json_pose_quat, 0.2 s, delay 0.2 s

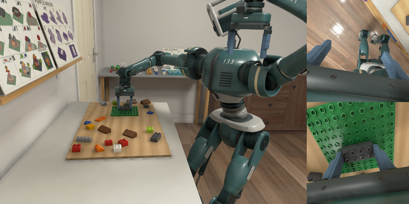R 333 -492 840, 0 -1 -100, 86 -51 1, 62. L 325 273 1236, 0 0 -100, 0 -100 0, 110. Base. Camera 1059 747 1310, -58 -76 -29, -80 60 3
{"right": {"position": [0.333, -0.492, 0.840], "rotation": [0.007, 0.868, 0.497, -0.003], "gripper": 0.062}, "left": {"position": [0.325, 0.273, 1.236], "rotation": [0.000, 1.000, 0.000, 0.000], "gripper": 0.110}, "base": [0.000, 0.000, 0.000]}

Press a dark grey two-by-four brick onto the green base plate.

{"right": {"position": [0.333, -0.493, 0.840], "gripper": 0.077}}
